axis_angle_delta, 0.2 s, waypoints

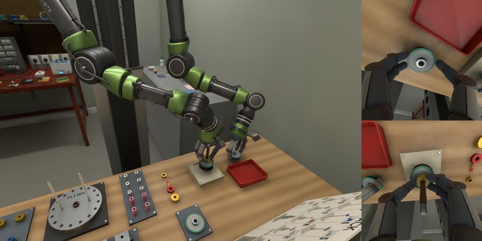R 393 245 92, 0 0 -100, 0 -100 0, 20, tips 0 -19 146, 12 18 147, -12 19 147. L 364 412 37, 0 0 -100, 34 -94 0, 58, tips 0 38 146, 12 -37 147, -12 -37 147. Base. Camera 821 -75 561, -78 37 -51, 41 91 3

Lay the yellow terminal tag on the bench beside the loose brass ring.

right position: 0.0 0.0 0.0; rotation: 0.88 -0.41 0.24 0.4; gripper: 0.5; thumb: 0.0 0.4 -0.2; index: 0.0 -0.3 -0.2; middle: 0.0 -0.2 -0.1
left gripper: 6.4; thumb: 0.0 0.4 0.0; index: 0.0 -0.3 0.0; middle: 0.0 -0.3 0.0
base: 0.0 0.0 0.0
